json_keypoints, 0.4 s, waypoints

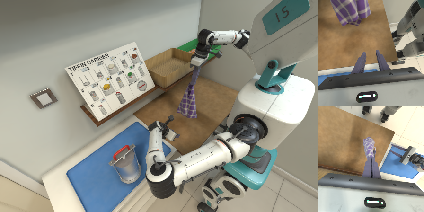R 418 0 395, 8 9 -99, -18 98 7, 2. L 383 198 116, 0 -61 -80, -100 -1 0, 39. Base. Camera 30 641 900, 54 -49 -69, -70 -71 -5
{"right": {"points": [408.0, -10.6, 514.4, 420.0, -10.7, 394.5, 416.1, 10.8, 396.1]}, "left": {"points": [382.9, 270.1, 211.2, 354.0, 197.3, 115.8, 412.7, 197.7, 115.7]}, "base": [0.0, 0.0, 0.000]}

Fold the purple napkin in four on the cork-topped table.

{"right": {"points": [404.6, 33.4, 510.9, 415.0, 38.4, 390.9, 411.0, 60.8, 393.7]}, "left": {"points": [370.4, 290.8, 220.2, 340.5, 233.2, 115.1, 399.2, 233.3, 114.7]}}
